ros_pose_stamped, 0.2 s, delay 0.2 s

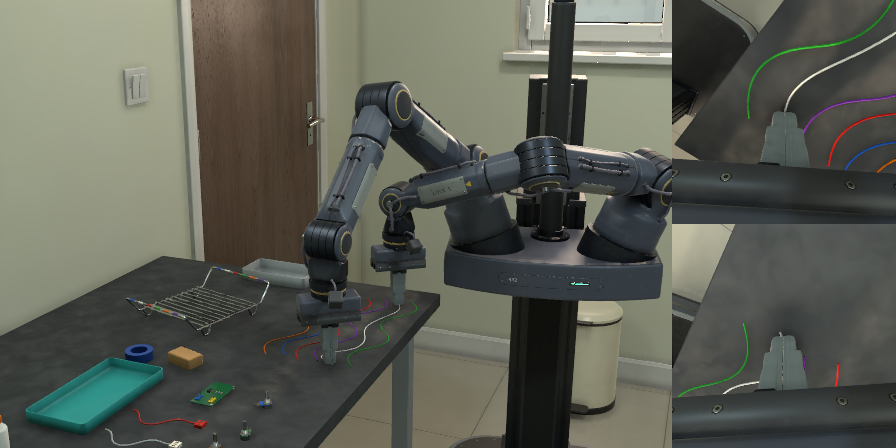R 538 -402 14, 0 0 -100, 45 -89 0, 0. L 219 -323 14, 0 0 -100, 44 -90 0, 0. Camera 1938 -66 677, -94 -21 -27, -22 98 -1
right_pose: {position: {x: 0.5381, y: -0.4016, z: 0.0142}, orientation: {x: -0.973, y: -0.232, z: 0.000, w: 0.001}}
right_gripper: {position: 0.0000}
left_pose: {position: {x: 0.2194, y: -0.3230, z: 0.0143}, orientation: {x: -0.974, y: -0.227, z: 0.000, w: 0.001}}
left_gripper: {position: 0.0000}

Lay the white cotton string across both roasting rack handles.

right_pose: {position: {x: 0.5380, y: -0.4021, z: 0.0508}, orientation: {x: -0.973, y: -0.232, z: -0.001, w: 0.001}}
left_pose: {position: {x: 0.2195, y: -0.3236, z: 0.0511}, orientation: {x: -0.974, y: -0.228, z: 0.000, w: 0.000}}
